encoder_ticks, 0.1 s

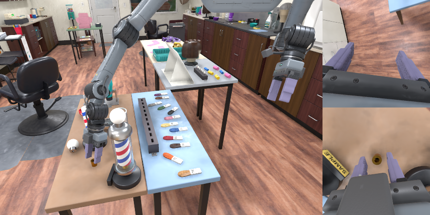R joints 19 44 -41 47 -29 -18 77, 457 -548 43, 32 -12 -94, -36 -93 0, 46. L joints -30 3 -18 139 13 -82 93, 326 137 322, 42 -20 -88, -90 -5 -42, 94. Torso joints 742. Camera 1006 -120 641, -85 -19 -50, -21 98 -2
2263,2554,1580,2581,1719,1843,2928,46,1709,2088,1842,3634,2193,1114,3107,94,742

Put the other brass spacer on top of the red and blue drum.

2283,2520,1569,2509,1739,1871,2897,46,1710,2087,1843,3634,2193,1113,3107,94,742
